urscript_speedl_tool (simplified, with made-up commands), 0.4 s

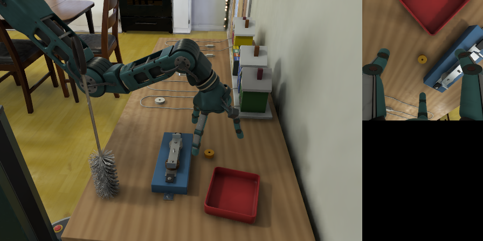R 78 499 658, 0 100 0, -100 0 2, 148, tips 0 -85 153, 72 42 153, -72 42 153. Base. Camera 584, 0 57 82, 100 1 0

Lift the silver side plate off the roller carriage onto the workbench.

speedl(in_tool([0.003, 0.011, 0.000, 0.00, 0.00, 0.00]), a=5)
rq_move(26)
set_thumb([0.000, 0.036, -0.001])
set_index([-0.026, -0.015, 0.000])
set_middle([0.025, -0.013, -0.001])
set_base([0.000, 0.000, 0.000])
